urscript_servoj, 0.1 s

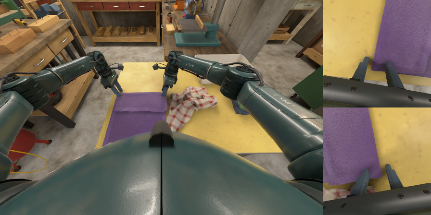R joints 75 4 -89 40 -82 76 -56, 567 -13 838, -14 26 -95, 99 0 -14, 40. L joints 72 33 -82 51 -83 82 -73, 564 254 838, -13 -27 -95, -99 -1 14, 39. Torso joints 405. Base. Head 0 54. Camera 102 0 1323, 58 0 -81, 0 -100 0
servoj([1.3093, 0.0663, -1.5590, 0.6998, -1.4277, 1.3286, -0.9739]) # right
rq_move(162) # right
servoj([1.2490, 0.5810, -1.4271, 0.8973, -1.4523, 1.4293, -1.2779]) # left
rq_move(164) # left
set_torso([0.405])
set_base([0.000, 0.000, 0.0000])
set_head([-0.0008, 0.9480])

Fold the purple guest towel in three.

servoj([1.3095, 0.0689, -1.5596, 0.7062, -1.4285, 1.3275, -0.9701]) # right
servoj([1.2485, 0.5837, -1.4272, 0.9023, -1.4527, 1.4282, -1.2755]) # left
set_head([-0.0008, 0.9469])
